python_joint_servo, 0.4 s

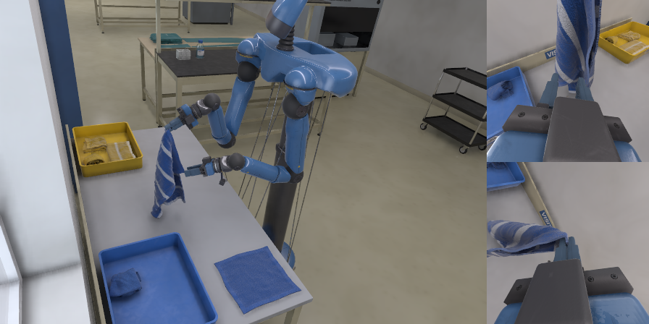R joints -36 24 130 -32 -97 -64, 561 -9 1305, 88 -1 -47, 46 -18 87, 5. L joints -7 -16 132 27 -53 -40, 495 80 1122, 80 -47 -37, -57 -79 -22, 37. Torso joints 796. Base. Camera 971 1324 2045, -44 -72 -54, -88 45 11
right.servo_j([-0.635, 0.412, 2.272, -0.564, -1.685, -1.125])
right.gripper.move(0.005)
left.servo_j([-0.129, -0.278, 2.298, 0.477, -0.919, -0.705])
left.gripper.move(0.037)
torso.move(0.796)
base.move(0.000, 0.000, 0.000)

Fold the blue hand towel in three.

right.servo_j([-0.635, 0.411, 2.272, -0.565, -1.682, -1.124])
right.gripper.move(0.003)
left.servo_j([-0.216, -0.371, 2.332, 0.365, -0.779, -0.455])
left.gripper.move(0.034)
